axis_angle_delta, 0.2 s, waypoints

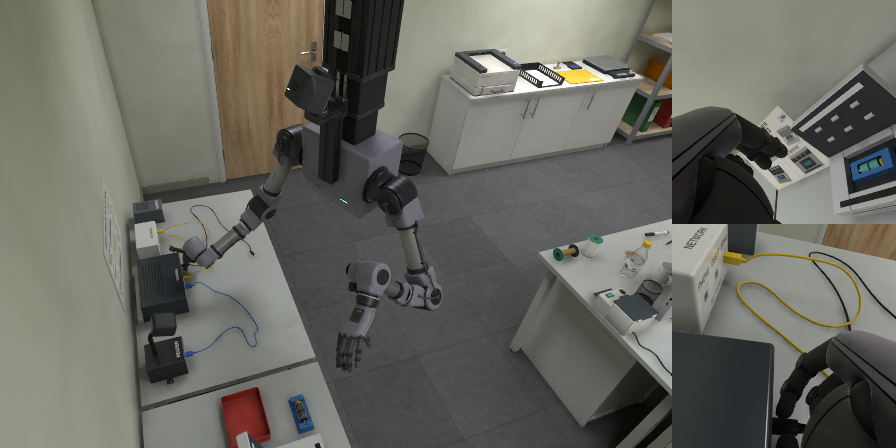R 366 -559 35, 33 -17 -93, -72 -68 -13, 3, tips 12 34 108, 22 60 110, 5 45 62, -12 43 56, -28 40 51. L 416 401 427, 14 41 -90, -99 3 -14, 96, tips 15 12 123, 26 -105 124, 5 -106 125, -16 -106 122, -40 -102 103. Base. Camera 1059 814 1535, -59 -48 -65, -66 74 6

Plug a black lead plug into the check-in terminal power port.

right position: -0.5 0.2 1.6; rotation: -0.38 0.21 0.90 2.9; gripper: 1.6; thumb: 0.2 -0.9 0.1; index: 0.1 1.0 -0.1; middle: 0.0 0.0 0.7; ring: 0.0 -0.1 0.5; little: 0.0 -0.1 0.4
left position: 0.0 0.0 0.0; thumb: 0.0 0.0 0.0
